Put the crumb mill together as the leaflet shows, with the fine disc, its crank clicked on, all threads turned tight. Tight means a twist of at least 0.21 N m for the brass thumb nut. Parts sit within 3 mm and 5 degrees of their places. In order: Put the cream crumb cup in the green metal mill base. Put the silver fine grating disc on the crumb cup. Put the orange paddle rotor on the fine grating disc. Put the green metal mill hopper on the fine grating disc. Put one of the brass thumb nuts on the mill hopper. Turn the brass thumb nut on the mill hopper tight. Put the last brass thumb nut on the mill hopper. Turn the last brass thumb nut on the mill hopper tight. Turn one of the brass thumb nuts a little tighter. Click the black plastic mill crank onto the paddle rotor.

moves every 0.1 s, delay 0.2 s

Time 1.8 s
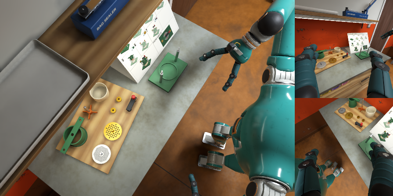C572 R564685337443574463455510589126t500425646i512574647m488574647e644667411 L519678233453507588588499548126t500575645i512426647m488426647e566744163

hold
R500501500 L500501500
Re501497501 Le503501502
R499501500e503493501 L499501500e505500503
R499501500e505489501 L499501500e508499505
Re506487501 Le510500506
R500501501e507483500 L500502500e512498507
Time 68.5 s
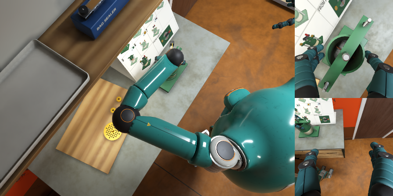C572 R642685403441571540556500583126t500425646i512574647m488574647e721702373 L526732372501592539600502492102t500560645i512442647m488441647e482668288

L504472493499499501500t500487500i500511500m500511500
L506472486498499502500i500511500m500511500
L500474480498498503500t500492500i500511500m500511500
L491481475498498504500t500496500i500512500m500511500
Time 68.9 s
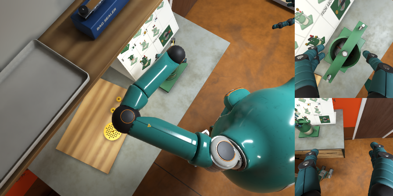C572 R642685403441571540556500583126t500425646i512574647m488574647e721702373 L526725370500592539600503493092t500555645i512446647m488445647e483664287

L480490470499497506500t500496500i500512500m500511500e496487471
L470497466499496509500t500494500i500512500m500512500
L465504466499496510500t500492500i500512500m500512500
L462511468498496510500t500491500i500505500m500510500
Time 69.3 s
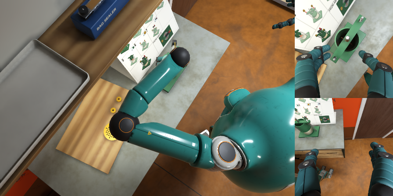C572 R642685403441571540556500583126t500425646i512574647m488574647e721702373 L523716360493593537600509496069t500546645i512460647m488459647e482658278

L459513470498496509500t500488500i500505500m500506500
L459515472497496507500t500496500i500501499m500501499
L458517472494496503500t500497499i500506499m500505499
L458518474492497499500t500497500i500502500m500501500
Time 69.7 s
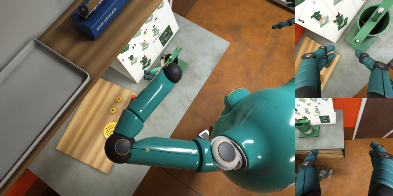C572 R642685403441571540556500583126t500425646i512574647m488574647e722702372 L506719346478591534597523501048t500536645i512470647m488471647e480658262

L458519476491497495500t500495500m500501500e502500476
L458519476490497492500
L456520477490497490500t500497499i500504499m500503499
L457521478489498489500t500499500i500501500m500499500
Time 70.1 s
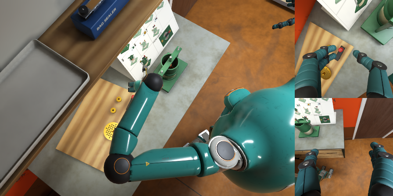C572 R642685403441571540556500583126t500425646i512574647m488574647e722702373 L488727334477595523597522504041t500531645i512473646m488473646e480660250

L457522479489498490500m500499500
L458523481490498491500i500498501
L463522484493498494500i500499500
L469519487495499497500
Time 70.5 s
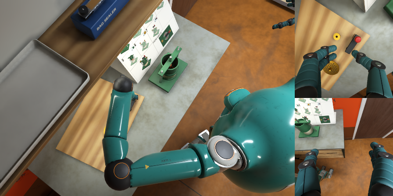C572 R642684403441571540556500583126t500425646i512574647m488574647e721702373 L469736324492599507600508505037t500528645i512474646m488474646e480663247

L481516492
L491514497499500500500
L497508499
hold
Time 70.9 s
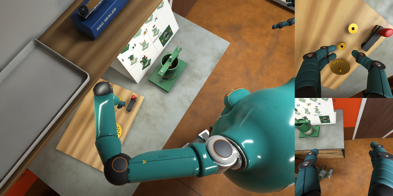C572 R642685403441571540556500583126t500425646i512574647m488574647e721702373 L457745318499600499600501506038t500528645i512473646m488473646e478667249

L500500500
hold
hold
L500510501
L501520502
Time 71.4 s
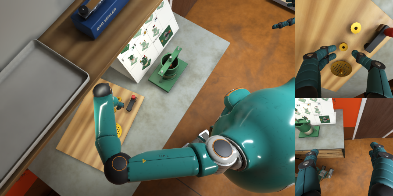C572 R642685403441571540556500583126t500425646i512574647m488574647e722702373 L456747317499600499600501506038t500528645i512473646m488473646e478668250

L501522501
L499518500
L499510500
L500504500
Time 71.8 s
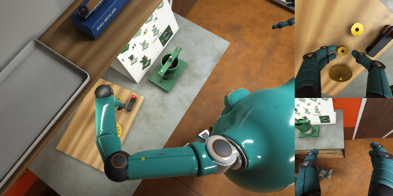C572 R642685403441571540556500583126t500425646i512574647m488574647e722702373 L456754318499600499600501506038t500528645i512473646m488473646e478670251

hold
Lt500497500i500504500m500503500
Lt500489500i500512500m500511500
Lt500489500
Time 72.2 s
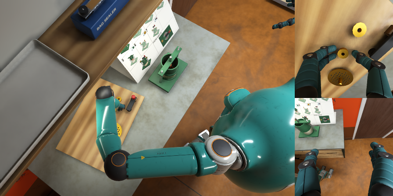C572 R642685403441571540556500583126t500425646i512574647m488574647e722702373 L456756318499600499600501506038t500528645i512473646m488473646e477671252

Lt500489500i500510500m500511500
Lt500498499i500502499m500501499
Lt500495497i500503498m500504498
Lt500491496i500506497m500507497
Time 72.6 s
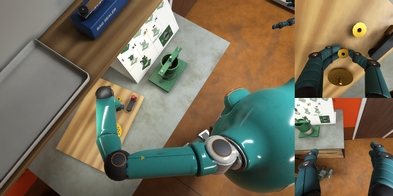C572 R642685403441571540556500583126t500425646i512574647m488574647e721702373 L456756318499600499600501506019t500519646i512484647m488482647e477671252

hold
hold
Lt500494499i500504499m500505499
hold
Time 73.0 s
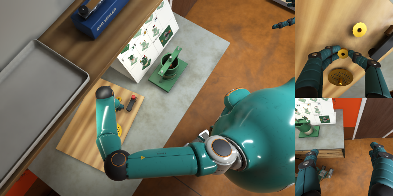C572 R642685403441571540556500583126t500425646i512574647m488574647e721702373 L456756318499600499600501506018t500518645i512484646m488482646e477671252

Lt500494498
Lm500506498
L500499500
L500495500e501493500
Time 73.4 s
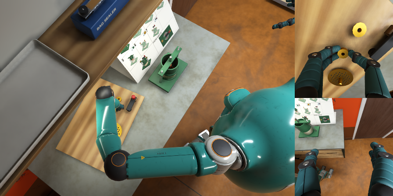C572 R642685403441571540556500583126t500425646i512574647m488574647e722702373 L456756318499600499600501506018t500518645i512484646m488481646e477671252

L500489500e501492500
L500485500
L500485500
L500487500
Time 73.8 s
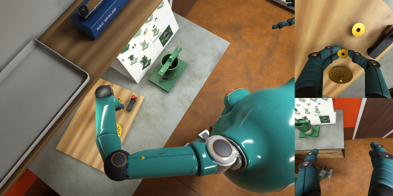C572 R642685403441571540556500583126t500425646i512574647m488574647e721702373 L456753318499600499600502506018t500518645i512484646m488482646e478669252

L500491500
L500495500
hold
hold
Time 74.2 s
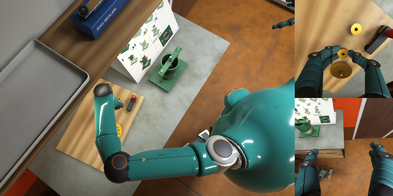C572 R642685403441571540556500583126t500425646i512574647m488574647e721702373 L456749318499600499600501506018t500518645i512484646m488482646e478667251

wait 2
L505496503500498500500
L510491506501496501500
L518487512503493503500
L526484516506489505500
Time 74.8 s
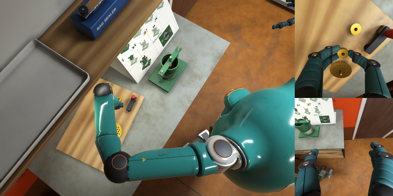C572 R642685403441571540556500583126t500425646i512574647m488574647e721702373 L457748318499600499600501508018t500518645i512484646m488482646e478667251

L534479520511484507500
L539476522516480510500
L541475523517477509500
L541474525517475506500
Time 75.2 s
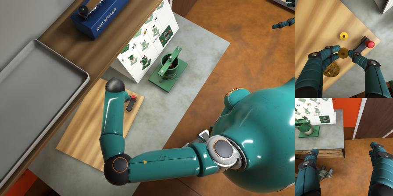C572 R642685403441571540556500583126t500425646i512574647m488574647e721702373 L467741325491599508597507524018t500518645i512484646m488482646e479664249

L540475526513475500500e499493519
L541475526508474494500e500491534
L539475527500474489500t500493497i500505498m500507497e501490545
L539476527494475485500t500491497i500506498m500508497
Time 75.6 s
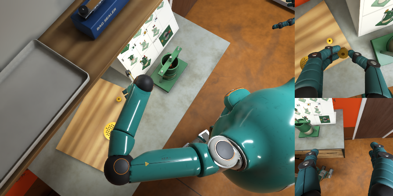C572 R642684403441571540556500583126t500425646i512574647m488574647e722702373 L485730336476594524581506558018t500518645i512484646m488482646e479661251

L537478526491478484500
L535480524490481485500i500507498
L531484520491484489500
L527488518493488493500
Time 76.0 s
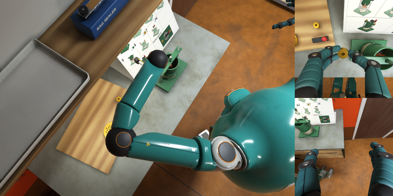C572 R642685403442571540556500583126t500425646i512574647m488574647e722702373 L501719348487599511555498584018t500518645i512484646m488482646e481657272

L522493515496491496500
L517499512499494498500t500494498i500503499m500506499
L509505506500496499500
L503509502
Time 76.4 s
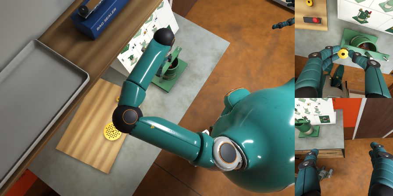C572 R642685403442571540556500583126t500425646i512574647m488574647e722702373 L514714355498600499537502593018t500518645i512484646m488482646e485656287

L500507500i500504499m500506498
hold
hold
hold
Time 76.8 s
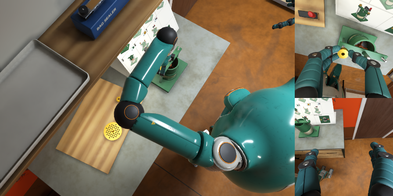C572 R642685403441571540556500583126t500425646i512574647m488574647e722702373 L516716357499600499534501594018t500518645i512484646m488482647e486657290

hold
L499501500499500499500
L498501501
L498501501499500499500
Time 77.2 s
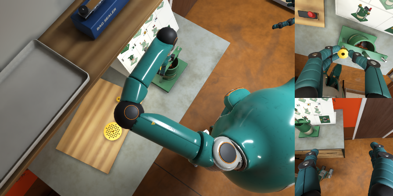C572 R642685403441571540556500583126t500425646i512574647m488574647e722702373 L516716357499600499534501594018t500518645i512484646m488482646e486657290

L499502500
L500506500e500499500
L500509500
L500509500
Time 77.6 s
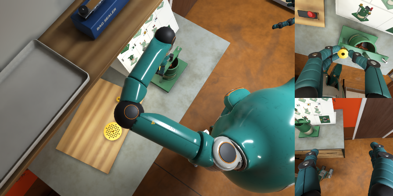C572 R642685403441571540556500583126t500425646i512574647m488574647e722702373 L515718357500600498534502594018t500518645i512484646m488482646e485658290

L500509500
L500509500
L500509500t500492497i500505499m500507498
Lt500493498m500506499
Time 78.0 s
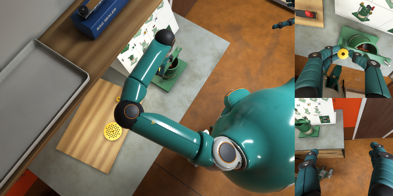C572 R642684403441571540556500583126t500425646i512574647m488574647e721702373 L515721357500600498534502594018t500518645i512484646m488482646e485658290

Lm500504499
Li500506498
hold
hold
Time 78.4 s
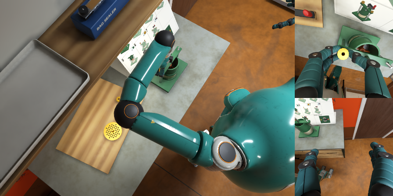C572 R642685403441571540556500583126t500425646i512574647m488574647e721702373 L515722357500600498534502594016t500517645i512484647m488484646e485659290

L501501499501500503500
L501500499503500506500
L502500499504501510500t500493497
L502501499505501512500t500491497i500507498m500504499
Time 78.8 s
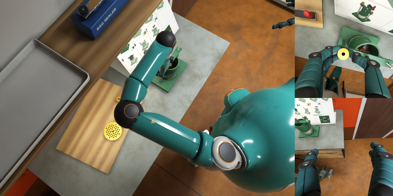C572 R642685403441571540556500583126t500425646i512574647m488574647e721702373 L515722357497600499534502594016t500517645i512484646m488485646e485659290

L502501499506500514500t500494498i500505499m500503500
L502500499507500515500t500494498i500506498m500503499
L502500499506500515500i500506498
L502500500506500514500
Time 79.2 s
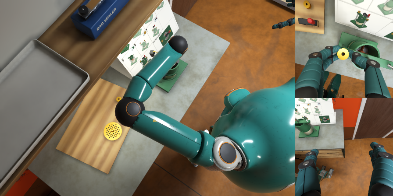C572 R642685403441571540556500583126t500425646i512574647m488574647e721702373 L516723357479597507535501594016t500517645i512484647m488484646e486656291

L502500500505500513500
L501500499504500510500
hold
L500500500501500502500
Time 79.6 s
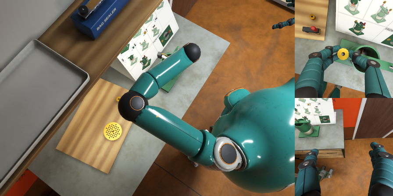C572 R642685403441571540556500583126t500425646i512574647m488574647e721702373 L516722357460590515535500594016t500517645i512484647m488484646e489654295

hold
hold
hold
L499501500
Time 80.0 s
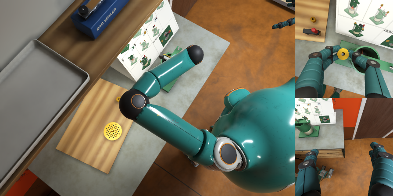C572 R642685403441571540556500583126t500425646i512574647m488574647e721702373 L516722357457589516535500594016t500517645i512484647m488484646e490654296

L499502500
L499502500
L499503500
Lt500493498i500507498m500504499
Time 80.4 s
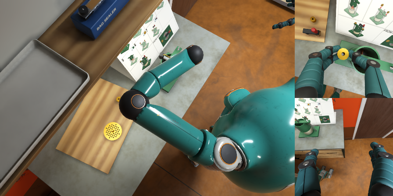C572 R642684403441571540556500583126t500425646i512574647m488574647e721702373 L516723357457589516535500594016t500517645i512484647m488484646e490654296

Lt500491497i500508497m500505499
hold
Li500509497
hold
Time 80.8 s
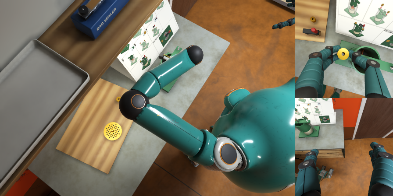C572 R642685403441571540556500583126t500425646i512574647m488574647e721702373 L516723357457589516535500594015t500517645i512484646m488485645e490654296

hold
L499501500
L499500500
hold
Lt500493497i500506498m500504499
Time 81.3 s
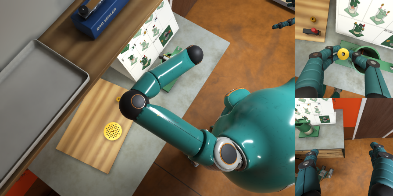C572 R642685403441571540556500583126t500425646i512574647m488574647e721702373 L516723357457589516535500594015t500517645i512485646m488485645e490654296

Lt500498499i500502499m500501499
Lt500501500i500499500m500499500
Lt500502500i500498500m500498500
Lt500503500i500497500m500497500
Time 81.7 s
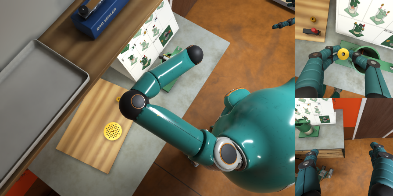C572 R642685403441571540556500583126t500425646i512574647m488574647e721702373 L516723357457589516535500594016t500518645i512484646m488484645e489654296

Lt500504500i500496500m500495500
Lt500507500i500492500m500490501
Lm500489501
Li500495500m500490501
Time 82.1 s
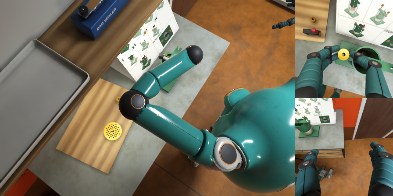C572 R642685403441571540556500583126t500425646i512574647m488574647e721702373 L516723357457589516535500594024t500522645i512480647m488481645e489654296

Lm500497500
Lm500501500
hold
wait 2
L500500500498500496500
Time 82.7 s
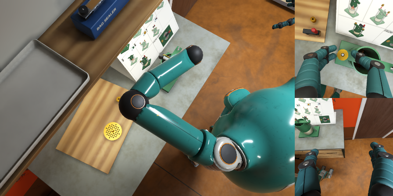C572 R642685403441571540556500583126t500425646i512574647m488574647e721702373 L516723357457589516535500594036t500527645i512474647m488473646e489654296

L500499500496500492500
L499499500495500488500
L499499500494500485500e495502490
L498499501493500483500
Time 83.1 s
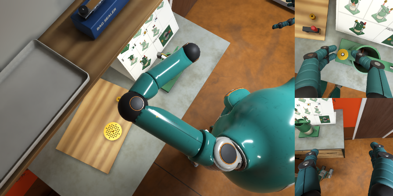C572 R642685403441571540556500583126t500425646i512574647m488574647e721702373 L516723357464592513535501594036t500527645i512474647m488473646e489654295

L498498501493500482500
L499500500492499482500
L499499500493499484500
L499499500496500490500
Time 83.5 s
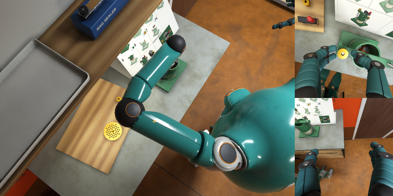C572 R642685403441571540556500583126t500425646i512574647m488574647e722702373 L516722357488599503535501594036t500527645i512474647m488473646e486656291

hold
hold
hold
hold
